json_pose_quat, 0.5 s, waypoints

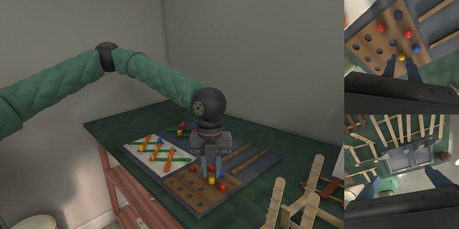R 678 -510 255, 0 0 -100, 0 -100 0, 110. L 663 -53 48, 0 0 -100, 75 -66 0, 26. Base. Camera 309 -445 422, 49 80 -34, 83 -54 -9
{"right": {"position": [0.678, -0.510, 0.255], "rotation": [0.000, -1.000, 0.000, 0.000], "gripper": 0.110}, "left": {"position": [0.663, -0.053, 0.048], "rotation": [0.000, 0.912, 0.410, 0.001], "gripper": 0.026}, "base": [0.000, 0.000, 0.000]}

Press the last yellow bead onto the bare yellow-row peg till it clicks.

{"right": {"position": [0.679, -0.511, 0.255], "rotation": [0.001, -1.000, 0.000, 0.001]}, "left": {"position": [0.662, -0.054, 0.029]}}
